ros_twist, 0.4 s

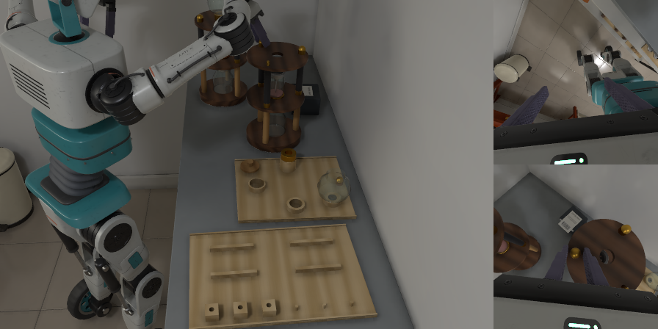R 642 -170 347, 49 -13 -87, -25 -97 0, 35. L 284 250 344, -26 0 -97, 0 -100 0, 128. Base. Camera -468 -1098 984, 58 52 -63, 67 -74 0

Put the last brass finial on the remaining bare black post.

right_twist: {linear: {x: 0.001, y: 0.000, z: 0.018}, angular: {x: 0.00, y: 0.00, z: 0.00}}
right_gripper: {position: 0.036}
left_twist: {linear: {x: 0.000, y: 0.000, z: 0.000}, angular: {x: 0.00, y: 0.00, z: 0.00}}
left_gripper: {position: 0.128}
cmd_vel: {linear: {x: 0.000, y: 0.000}, angular: {z: 0.000}}
